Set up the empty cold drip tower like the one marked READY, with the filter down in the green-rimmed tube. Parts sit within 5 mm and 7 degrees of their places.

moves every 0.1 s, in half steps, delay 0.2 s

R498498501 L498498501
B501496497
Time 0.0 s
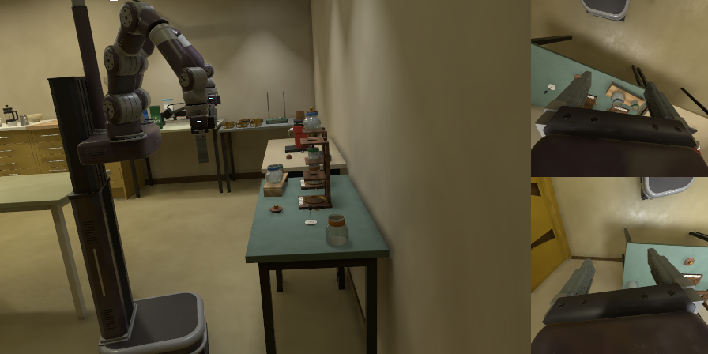C515 R445560530500600500482500598094e404455559 L432556685500600500483500598094e383449678

B504486490
B508472481
B511459473
B513448467
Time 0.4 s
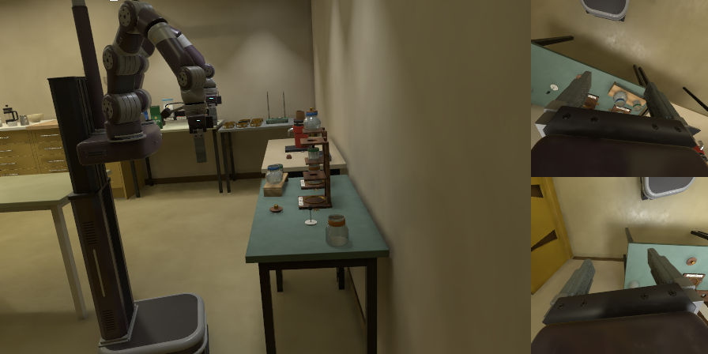C515 R444559524501600499485501599094e404455552 L436556679500600500485500599094e387449672

B514442463
B514441461
B514443462
B512449466
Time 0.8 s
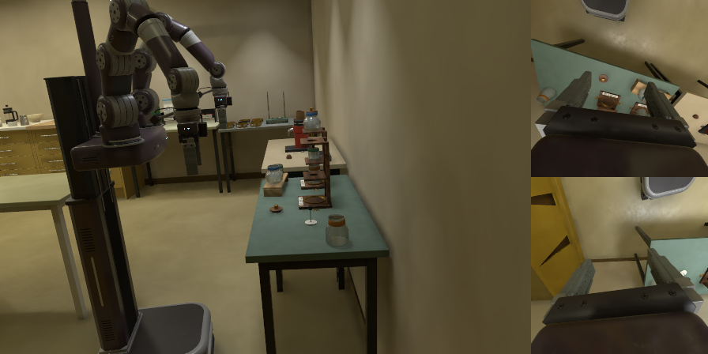C515 R443560489500600500495500600094e406455523 L452556644500600501496499600094e401449645

B510459472
B507471480
B504485489
hold
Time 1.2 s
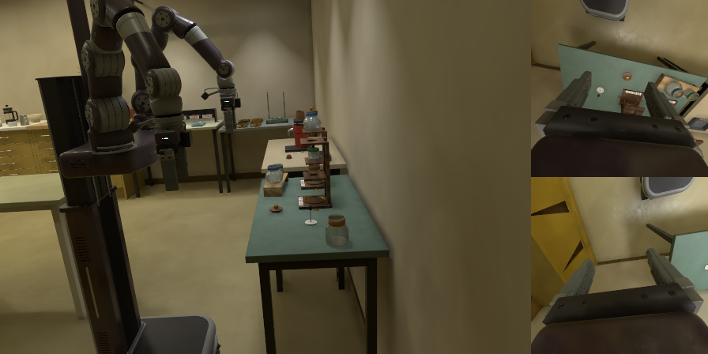C515 R438560464500600501504499600094e404454502 L460555618500600501505499600094e410449623

hold
hold
hold
hold
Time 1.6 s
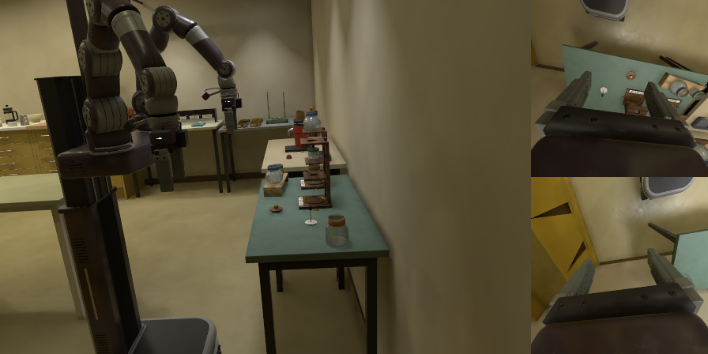C515 R438559465500600500504500600094e404454501 L460556618500600500505500600094e411449622

hold
hold
hold
hold
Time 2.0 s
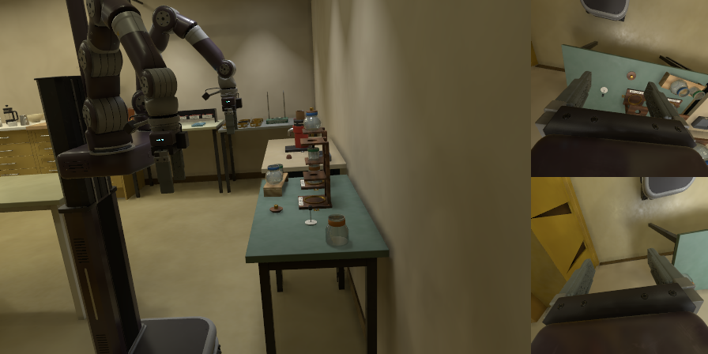C515 R438560463500600500504500600094e404455500 L461556617500600501505499600094e411449621

R492498498500502500500 L502498502500502498500
R468498476500512500500 L520498498500512488500
R439498453500524500500 L540494494498526474500
R409498441500536500500 L560486493500544458500
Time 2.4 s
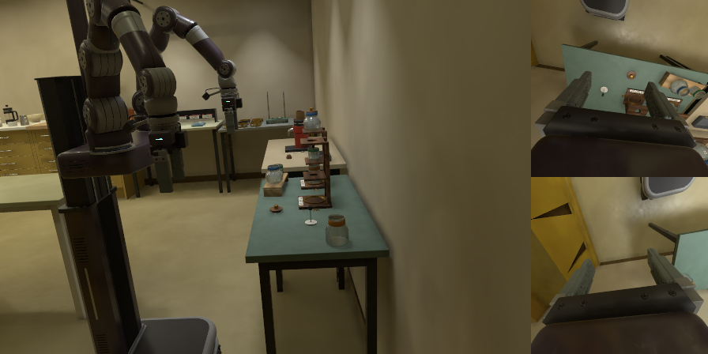C515 R435560461500600500508500600094e403455499 L463556617503600500509499600094e411449621

R387498437500542500500 L572476491507556448500
R375498441498544500500 L574466491513562444500
R375498451498542502500 L568460493519562444500
R394498467500534502500 L562464495523556448500
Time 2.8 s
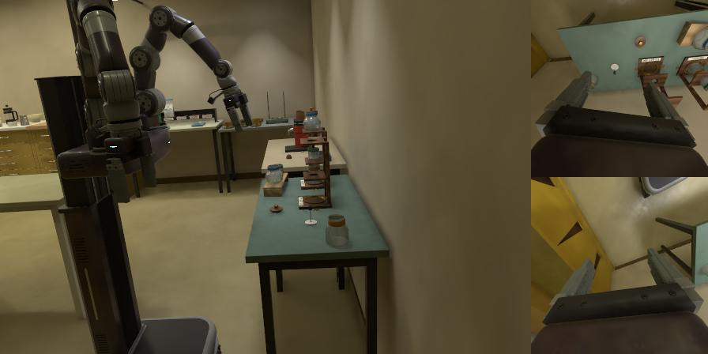C515 R414560448501600500536499593094e393454493 L477551615536593497543486589094e407448622

R416498479500528502500 L560468491525548454500
R440498489498520502500 L552478491522540462500
R470498496 L536488492516526472500
R492498502500502502500 L526494492510518480500
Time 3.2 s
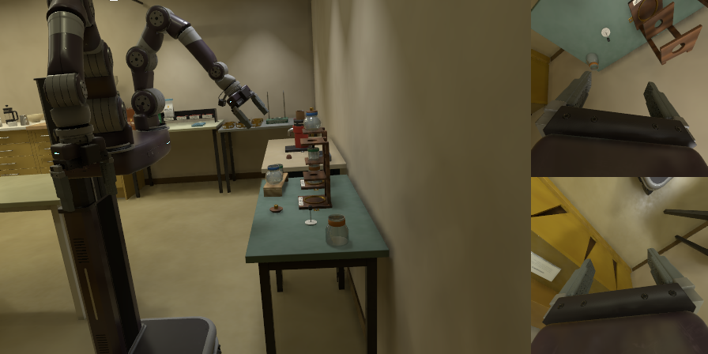C515 R394560442502600500556499583094e385454491 L491545612564576493563453562094e406449622

L522496494510514484500
R500500502 L520498496510512486500
L520496496510510486500
R498498502 L520496494510512486500
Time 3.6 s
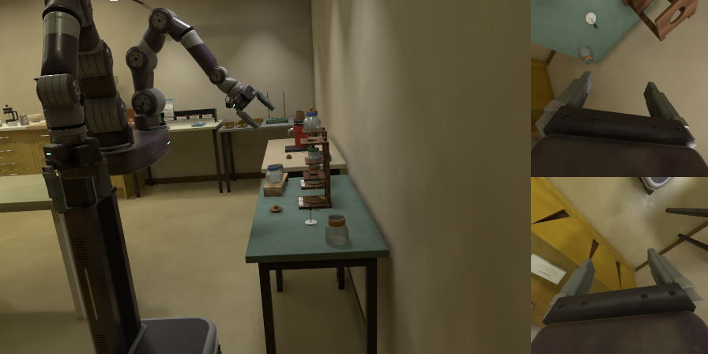C515 R394560442501600500556499583094e384455491 L495544611571570492563442552094e408451621

L520496494510512486500
L534496490516518478500
L560494479530530460500
L578492467543538446500
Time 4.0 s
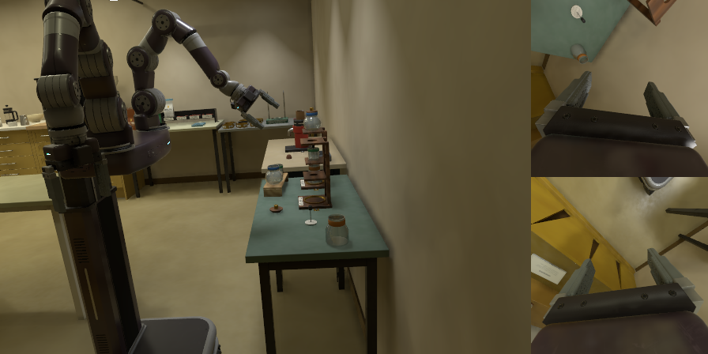C515 R394560442501600500556499583094e384455491 L501544609578562490560430539094e412453620

L580490457549540443500
L571502447553544449500
L559528439556548459500
L549548433560548465500
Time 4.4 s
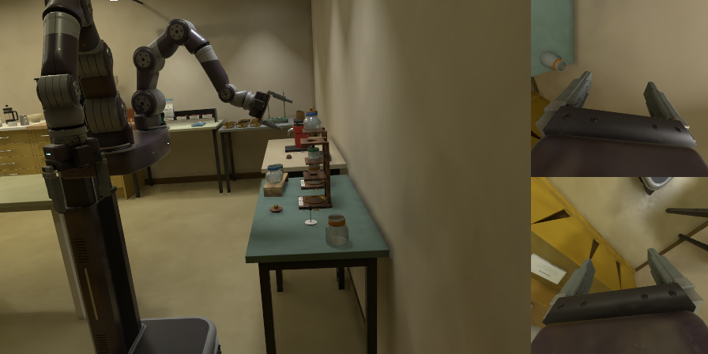C515 R394560442501600500556499583094e384455491 L517543599592534481534406495094e427465617

L543554428560548465500
L541552426560548461500
L537546428558546457500
L533542430557546455500
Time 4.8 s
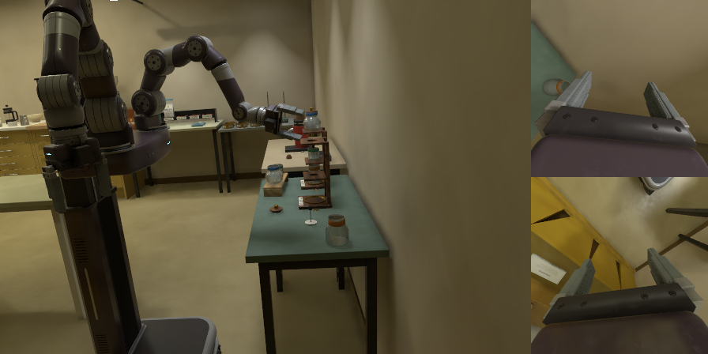C515 R394560442501600500556499583094e384455491 L528554584589523461499415447094e441481613

Re500498500 L531536434555542451500e504608498
L529532438553538445500
L525524444553534441500
L527518454547528443500
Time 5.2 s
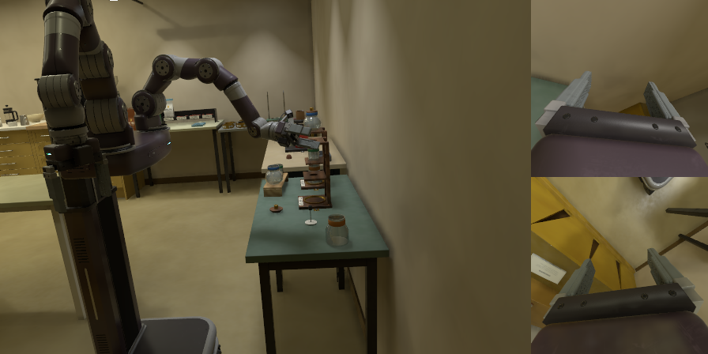C515 R394560442501600500556499583094e384454491 L535562569581512442454452426094e445502611

L522510470535518450500
L514502484524510462500
L506496494514506476500
L502494500506502488500
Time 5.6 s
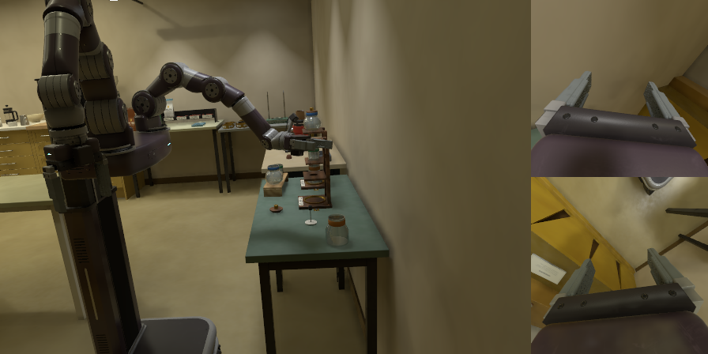C515 R394560442501600500556500583094e384454491 L540565561574502432433494426094e450515610

L500498502502500496500
hold
hold
hold
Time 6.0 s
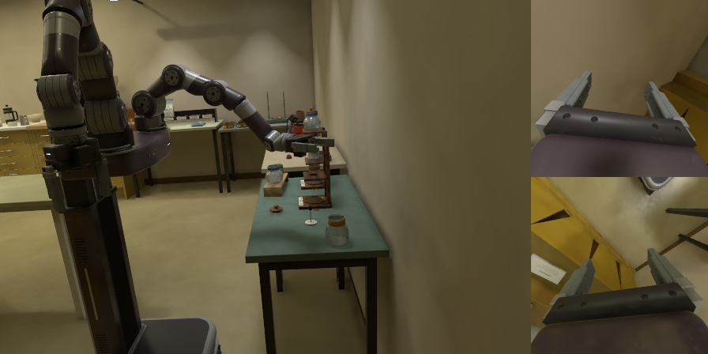C515 R394560442501600500556499583094e384454491 L541565561573500432432500427094e450517610

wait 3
R496496504 L496496502
L496496504
hold
hold
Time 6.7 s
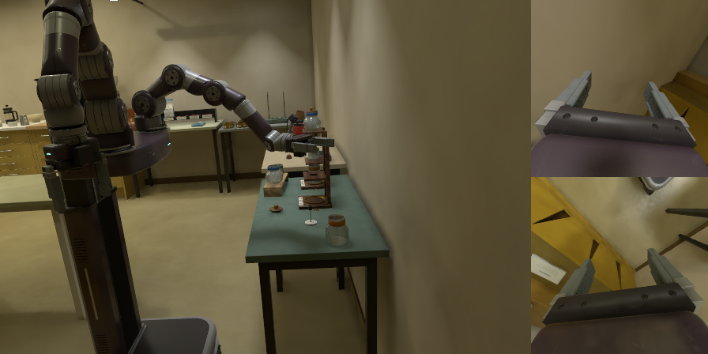C515 R394560442501600500556500583094e384454491 L541565561573500432432500427094e450516610

hold
R498500502
R498506502 L498506502
R498516502e502518500 L498516502e496524500
R498526502e502532504 L498526502e496534500
R498536502e502542504 L498538502e500540498
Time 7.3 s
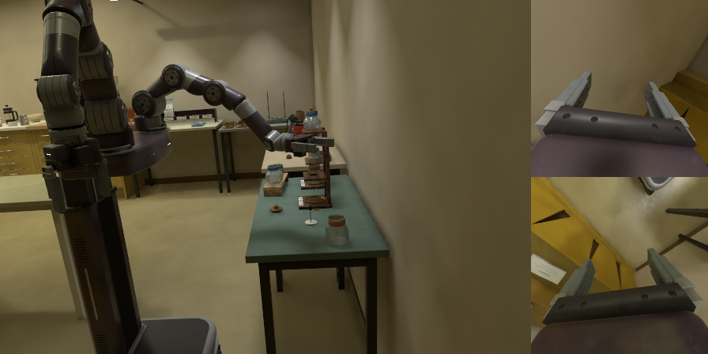C515 R394561442501600500556499583094e384456491 L541566561573500432432500427094e450519611

R498544502e500548502 L498544502e500548500
R498552502e502554500 L498552502e500556500
R498558502e502554494 L498558502e502560500
R498550502e502548496 L498550502e502552500
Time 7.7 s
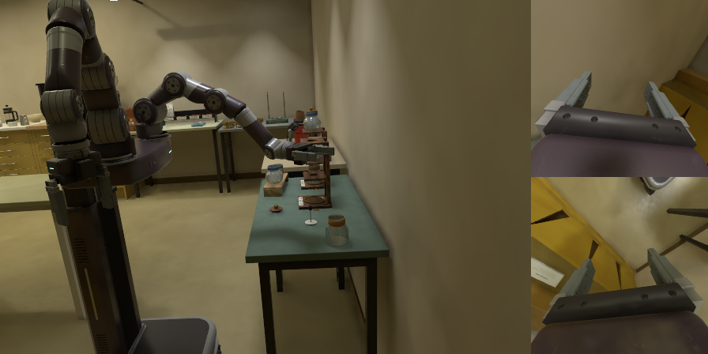C515 R394570442501600500556500583094e384466491 L541575561573500432432500427094e449529611

R498546502e502546498 L498546502e500548500
R498544502e502544500 L498542502e500546500
R498542502e502544500 L498544502e500546500
R498540502e502544500 L498542502e500544500
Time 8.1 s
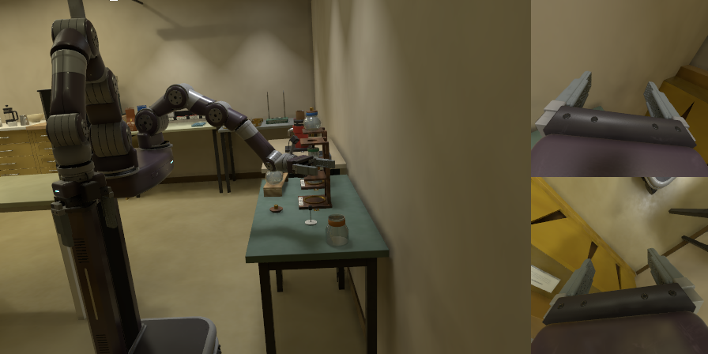C515 R394582442501600500556499583094e384477490 L541587561573500432432500427094e450540610

R498542502e500544500 L498542502e500544500
R498538502e500542502 L498536502e500540500
R498542502e502544500 L498540502e500544500
R498542502e502544500 L498542502e500546500
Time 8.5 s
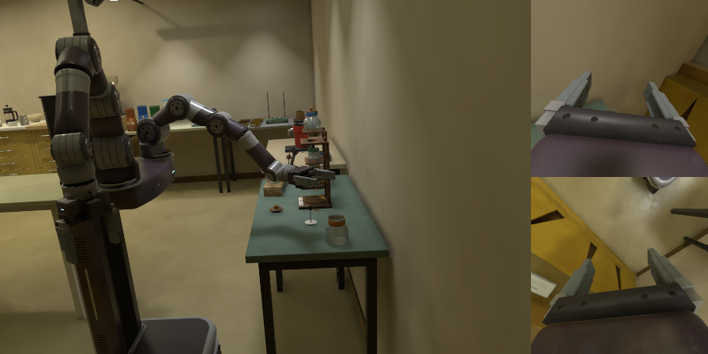C515 R394591442501600500556500583094e384486490 L541596561573500432432500427094e450549610

R500540502e502544502 L498542502e500544500
R500538502e500542502 L498538502e500542500
R498540502e500542500 L498540502e500542500
R498542502e500542500 L498542502e502544500
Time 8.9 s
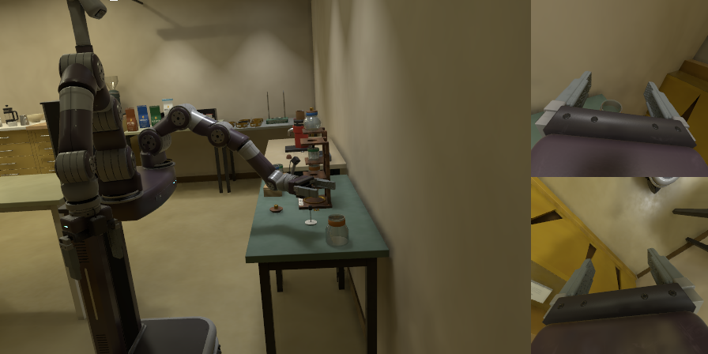C515 R394601442501600500556500583094e384495490 L541606561573500432432500427094e449559610

R498542502e500542500 L498540502e500544500
R498540502e500542502 L498538502e500542500
R498532502e500540506 L498532502e500538500
R498524502e500534508 L498524502e500530500
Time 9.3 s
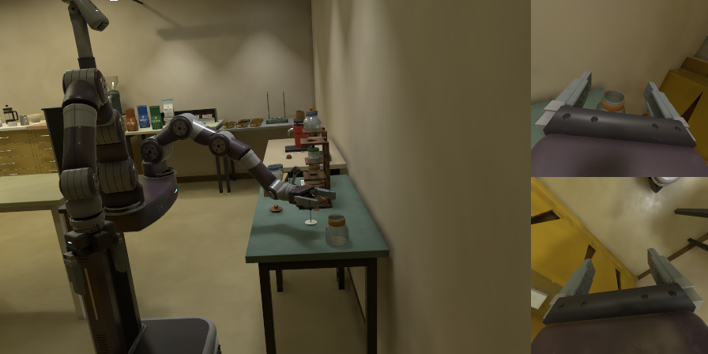C515 R394610442501600500556500583094e384505490 L541615561573500432432500427094e449568611

R498512502e500520504 L498514502
R498504502
hold
hold
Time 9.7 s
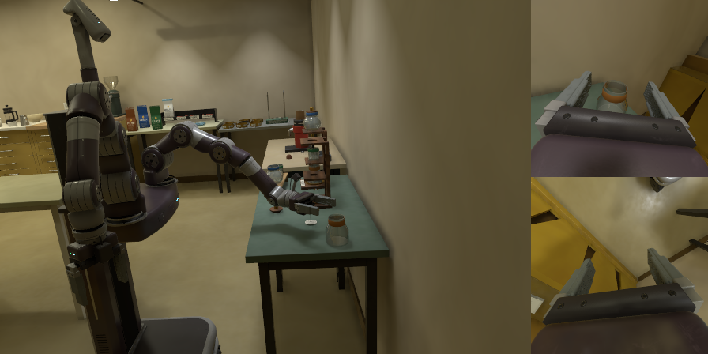C515 R394615442501600500556500583094e384509491 L541620561573500432432500427094e449572611

hold
L510518494
L522536484500500498490
L532544476
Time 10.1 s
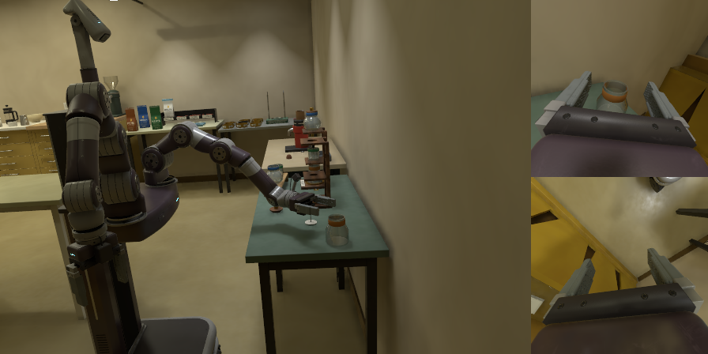C515 R394615442501600500556500583094e384509491 L541620561573500432432500427094e450574610

L536538472
L532526470
L526512474
L514504486
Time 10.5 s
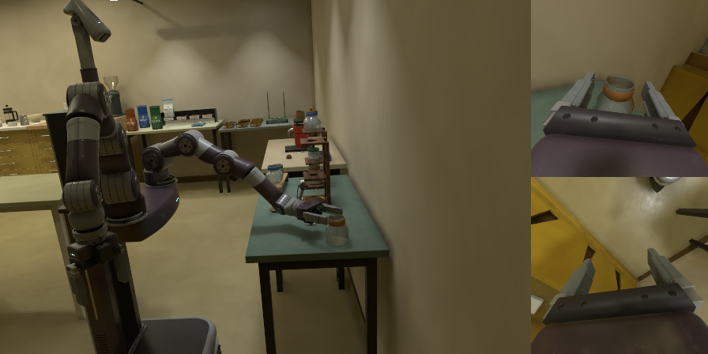C515 R394615442501600500556500583094e384509491 L548629556573500431431500427084e453588607

hold
hold
L498496502500500500465
hold
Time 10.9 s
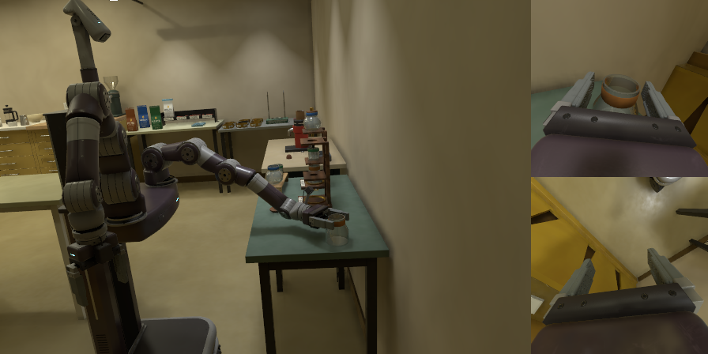C515 R394615442501600500556500583094e384509491 L551630553573500432432500427084e453592606

hold
L500500502
hold
hold
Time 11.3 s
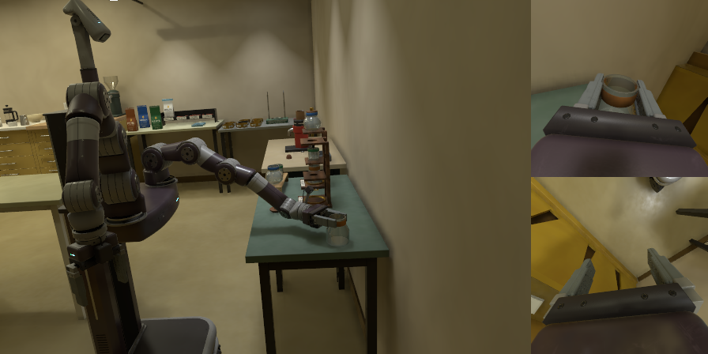C515 R394615442501600500556499583094e384509491 L551630553573500432432501427055e453592606

L498480502
L498462502
L494446506
L490446516
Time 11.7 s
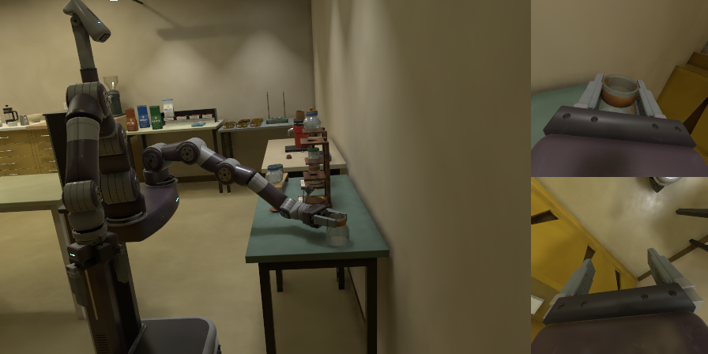C515 R394615442501600500556500583094e384509491 L551626553573500432432500427055e453588606

L480446538500502500500
L467450560
L457454576500504500500
L453454585498504498500
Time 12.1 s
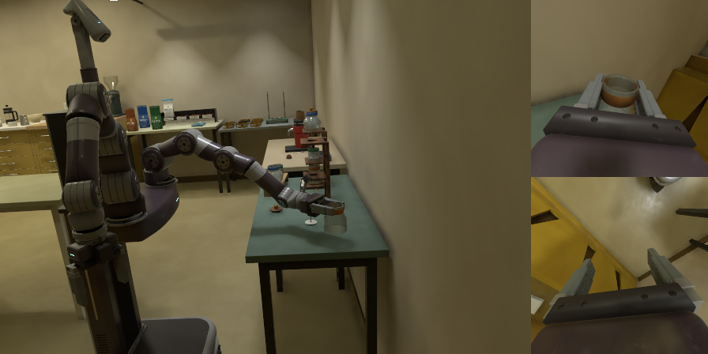C515 R394615442501600500556499583094e384509491 L548617558573500432432500427055e451573610

L451456587498506498500
L449458589
L449460591500504500500
L451462593
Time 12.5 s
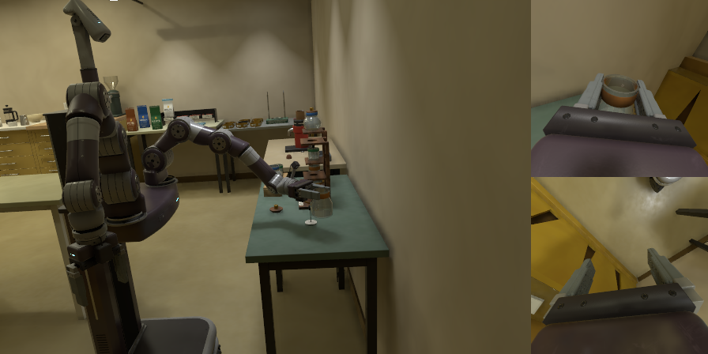C515 R394615442501600500556499583094e384509491 L538608576571500430430500429055e446559621

L453468595
L455476598498500498500
L459484600498496498500
L461494602500492498500
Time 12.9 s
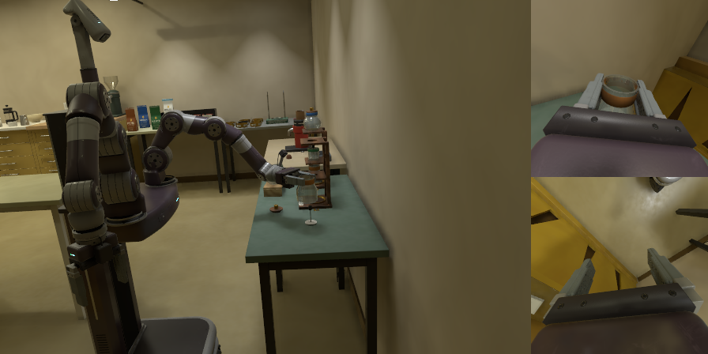C515 R394615442501600500556499583094e384509491 L527602596571500429429500429055e440549633

L463504604500488498500
L467512608500486500500
L473524606500484500500
L477532606500480500500
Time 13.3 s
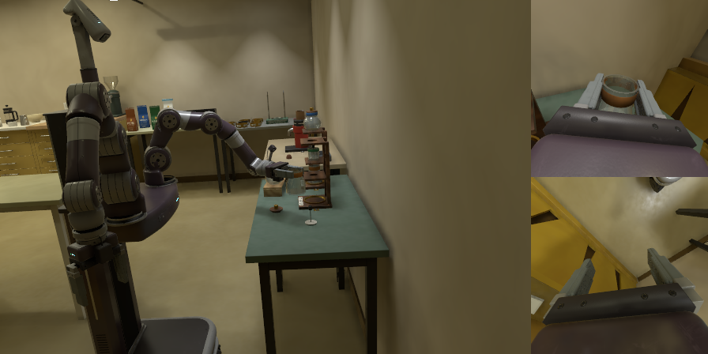C515 R394615442501600500556499583094e384509491 L519602617575500434434500425055e434548643

L479540606498476500500
L481546604498474500500
L483548604500474498500
L483548604500474500500
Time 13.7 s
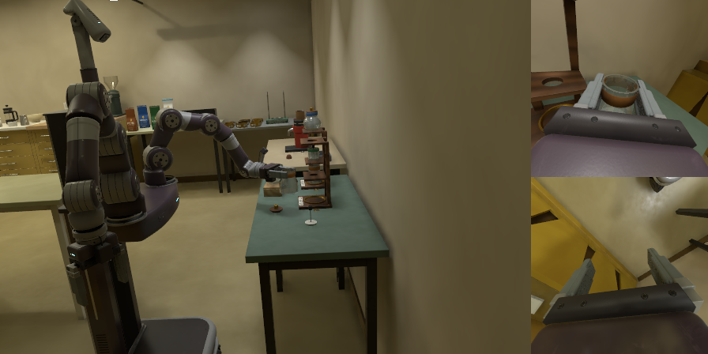C515 R394615442501600500556499583094e384509491 L514609639584500446446500416055e431553653

L483548598500474500500
L485544590500476500500
L489532570500482500500
L491520546500488500500
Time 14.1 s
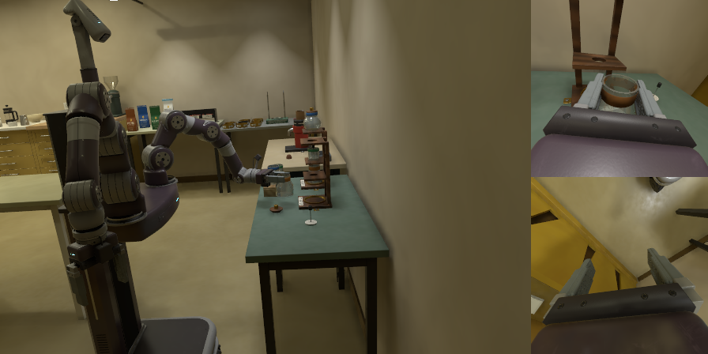C515 R394615442501600500556499583094e384509491 L510620660593500462462500407055e428561661

L494510524
hold
hold
L500498500
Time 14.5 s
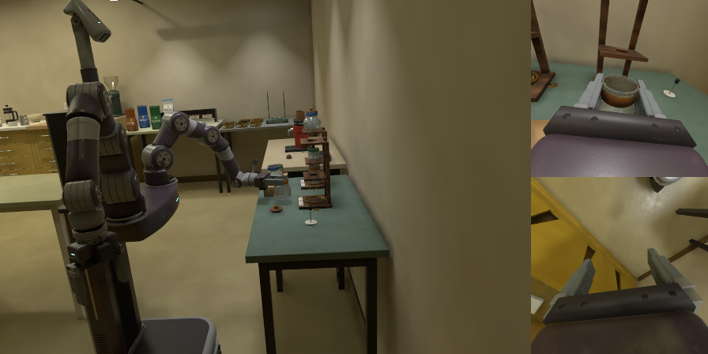C515 R394615442501600500556500583094e384509491 L509624668595500469469500405055e428564664

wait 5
L500498498
hold
hold
hold
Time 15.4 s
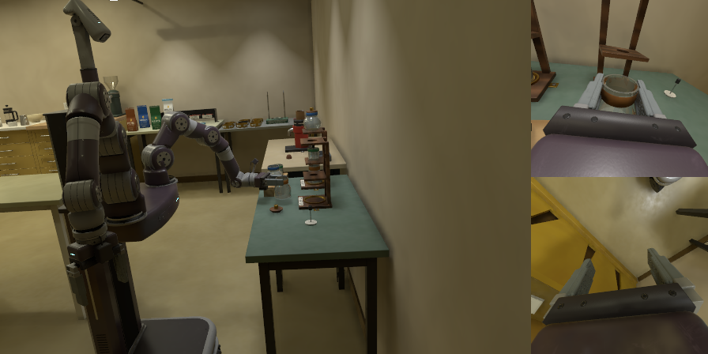C515 R394615442501600500556500583094e384509491 L509624668595500469469500405055e428564664

L520498492
L544498482
L564498475
L572496473
L576496471
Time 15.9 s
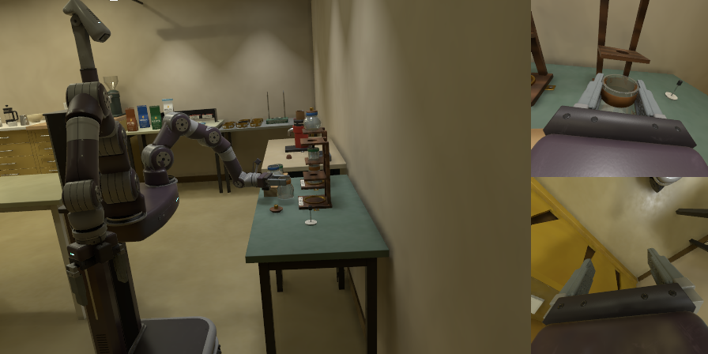C515 R394615442501600500556500583094e384509491 L517624665595500468468500405055e432566661

L576496471500498500500
L576496471
L574498471
L560500477
